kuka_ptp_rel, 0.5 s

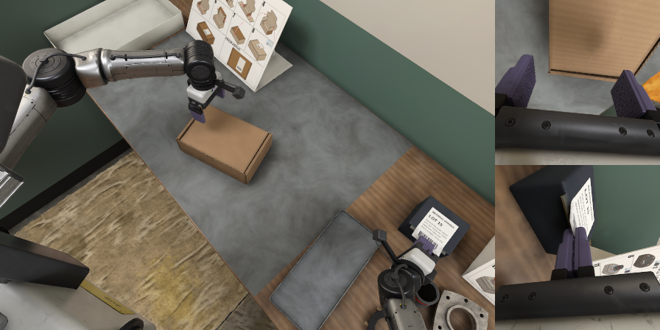R joints 85 80 -123 96 -26 -36 38, 537 -599 88, 90 -28 -34, 32 -10 94, 0. L joints 87 18 -93 72 88 -85 -38, 621 80 147, 0 0 -100, -100 3 0, 94. Torso joints 363. Base. Camera 193 -299 878, 38 23 -90, 48 -88 -2

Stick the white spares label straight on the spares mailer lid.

R: PTP_REL {A1 5.53, A2 9.63, A3 2.95, A4 12.48, A5 11.38, A6 -0.66, A7 -17.29}
L: GRIP(45.4)
